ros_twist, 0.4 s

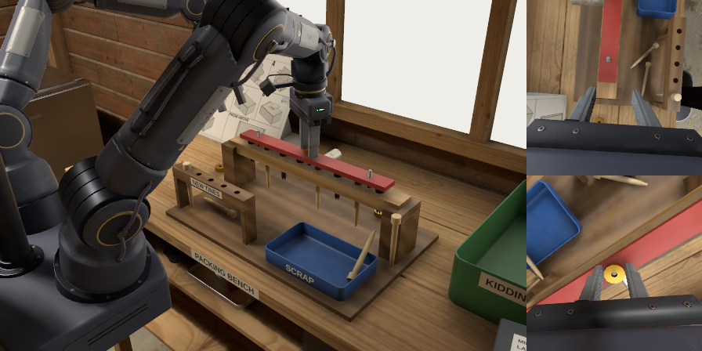R 523 -226 1016, 1 0 -100, 48 88 0, 32. L 509 -6 1069, 0 -42 -91, -100 0 0, 52. Base. Camera -239 -841 1492, 62 62 -48, 69 -72 -4

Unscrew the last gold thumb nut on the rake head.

right_twist: {linear: {x: 0.000, y: -0.001, z: 0.001}, angular: {x: -0.01, y: 0.00, z: -0.43}}
right_gripper: {position: 0.039}
left_twist: {linear: {x: 0.000, y: 0.000, z: 0.000}, angular: {x: 0.00, y: 0.00, z: 0.00}}
left_gripper: {position: 0.052}
cmd_vel: {linear: {x: 0.000, y: 0.000}, angular: {z: 0.000}}
